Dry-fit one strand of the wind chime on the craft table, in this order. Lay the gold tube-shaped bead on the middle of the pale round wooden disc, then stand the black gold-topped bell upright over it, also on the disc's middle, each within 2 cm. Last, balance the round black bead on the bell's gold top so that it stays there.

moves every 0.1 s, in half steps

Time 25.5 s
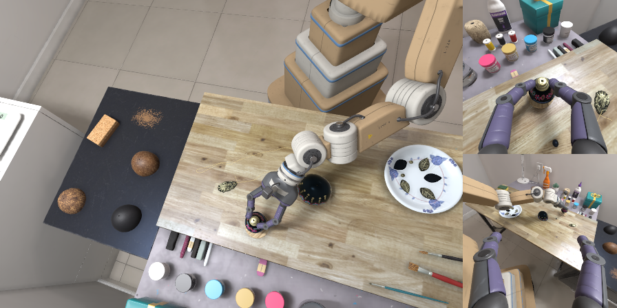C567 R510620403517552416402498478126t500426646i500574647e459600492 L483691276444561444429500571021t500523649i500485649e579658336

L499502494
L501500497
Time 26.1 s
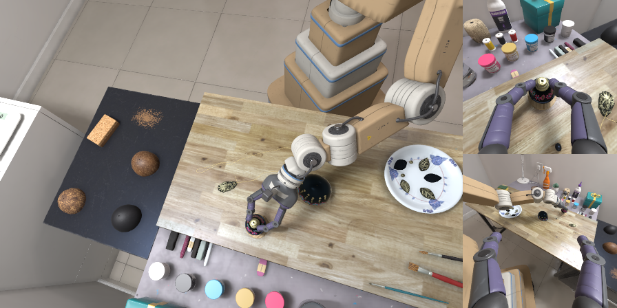C567 R510620403517552416402498478126t500426646i500574647e459600492 L483693275444560444429500571021t500523649i500485649e578658336

L503520503
L503520503
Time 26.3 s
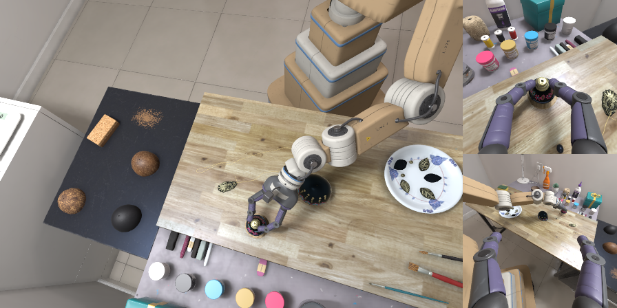C567 R510620403517552416402498478126t500426646i500574647e459600492 L484696275444560444429500571021t500523649i500485649e578659337

L502518504
L502512504
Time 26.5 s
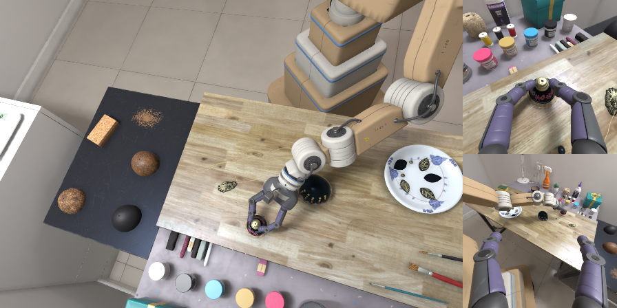C567 R510620403517552416402498478126t500426646i500574647e459600492 L484698275444560444429500571021t500523649i500485649e578659337

L501506502
L501504502
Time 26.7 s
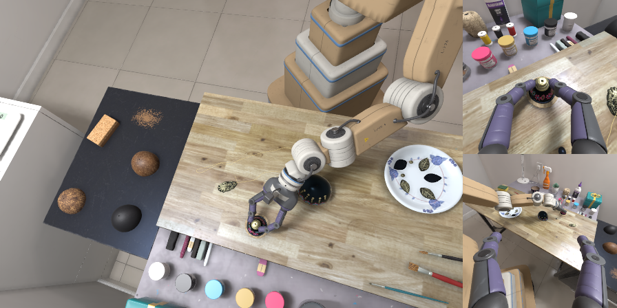C567 R510620403517552416402498478126t500426646i500574647e459600492 L484699275444560444429500571021t500523649i500485649e578660338

hold
L502498504
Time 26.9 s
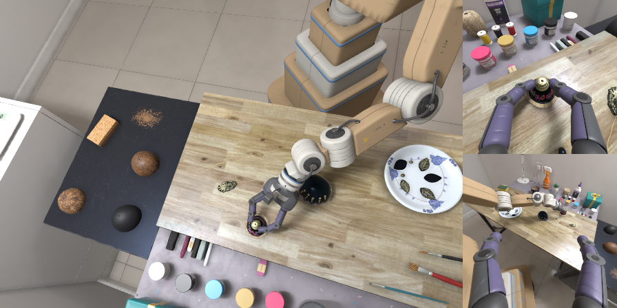C567 R510620403517552416402498478126t500426646i500574647e459600492 L484699275444560444429500571021t500523649i500485649e578660338

hold
hold
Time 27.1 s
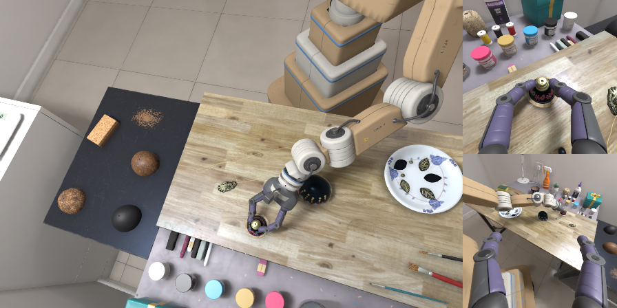C567 R510620403517552416402498478126t500426646i500574647e459600492 L484699275444560444429500571021t500523649i500485649e578660338

Lt500506499i500491500
Lt500504499i500493500
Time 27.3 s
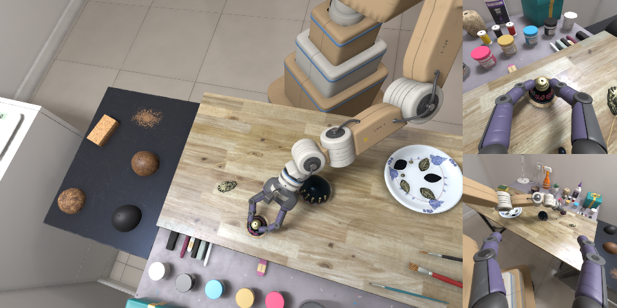C567 R510620403517552416402498478126t500426646i500574647e459600492 L484699275444560444429500571026t500525648i500483649e578660338

Lt500504499i500494499
Lt500505499i500493499
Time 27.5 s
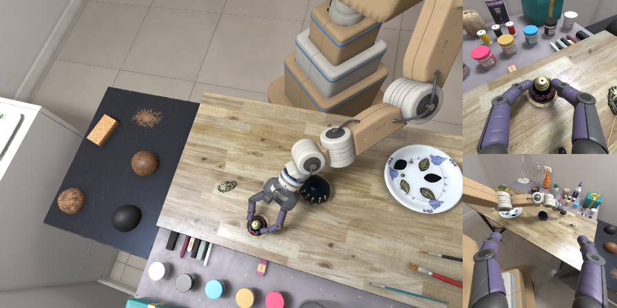C567 R510620403517552416402498478126t500426646i500574647e459600492 L484700275444560444429500571032t500528648i500479648e578660338

Lt500505499i500493499
Lt500505499i500492499
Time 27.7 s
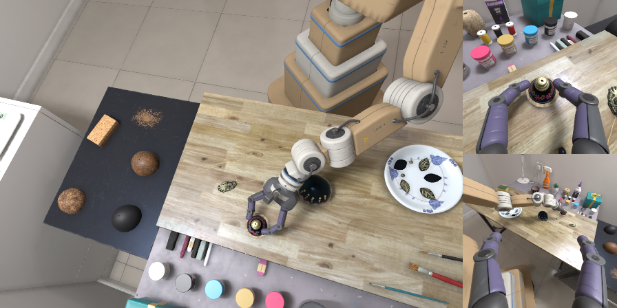C567 R510620403517552416402498478126t500426646i500574647e459600492 L484700275444560444429500571040t500531647i500475648e578660338

Lt500502499i500493499
Lt500500499
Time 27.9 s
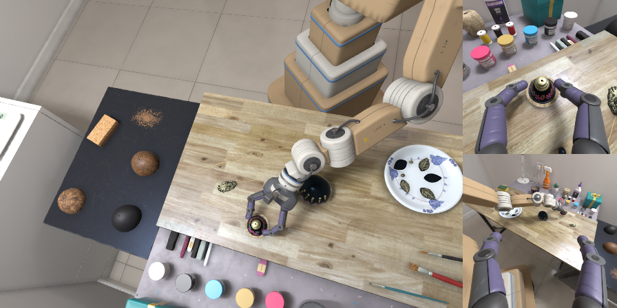C567 R510620403517552416402498478126t500426646i500574647e459600492 L484700275444560444429500571046t500533647i500471647e578660338

hold
hold
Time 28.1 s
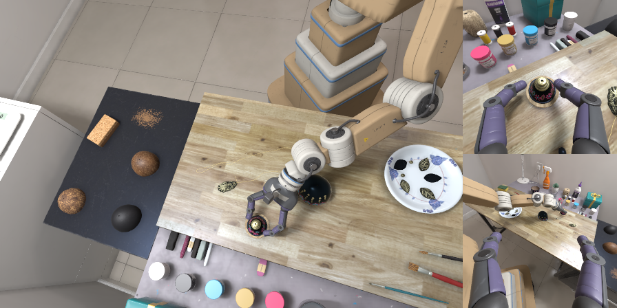C567 R510620403517552416402498478126t500426646i500574647e459600492 L484700275444560444429500571047t500532646i500469647e578660338

L501480502t500505494i500499484
L502464504t500501489
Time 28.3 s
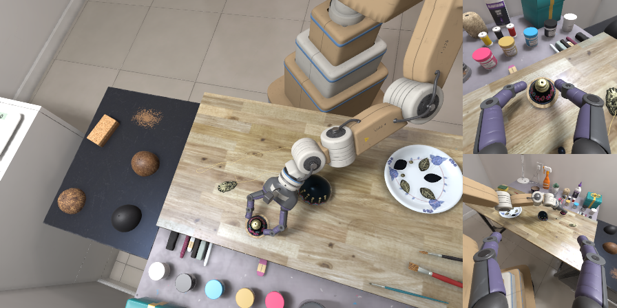C567 R510620403517552416402498478126t500426646i500574647e459600492 L484697275444560443429500571047t500534643i500471639e578660337

L508460514t500499485i500500487
L515466529501502497500t500495489i500505495e515498495
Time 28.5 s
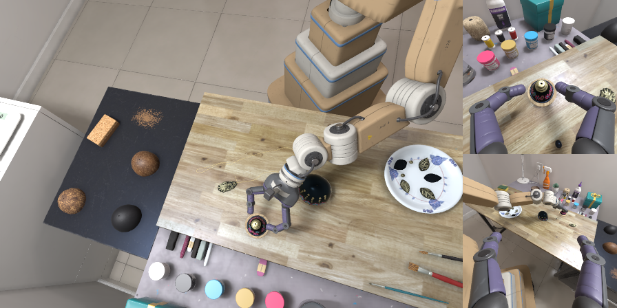C567 R510620403517552416402498478126t500426646i500574647e459600492 L485693277444561444429500571045t500532633i500470631e579660337

L525486552505504496500i500509499e528510503
L535512570506504493500t500497498i500505499e537522514
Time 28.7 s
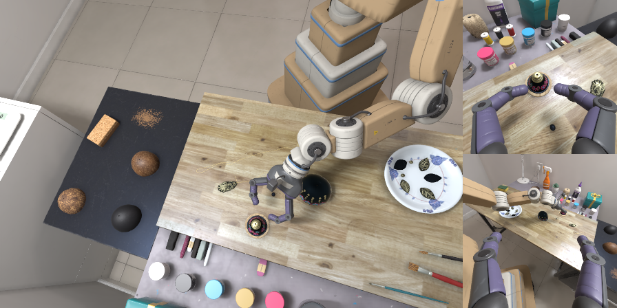C567 R510620403517552416402498478126t500426646i500574647e459600492 L488693283444563446431500572037t500529630i500476631e583661337

L532526567504504494500t500496500i500505500
L525528557505504496500t500494500i500504500
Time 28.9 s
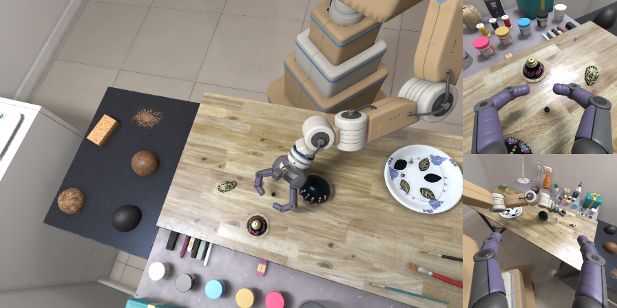C567 R510620403517552416402498478126t500426646i500574647e459600492 L491697290445565448432501573033t500527630i500478631e587663339

L518524542505504496500t500492500i500504500
L515518529t500497499i500502499
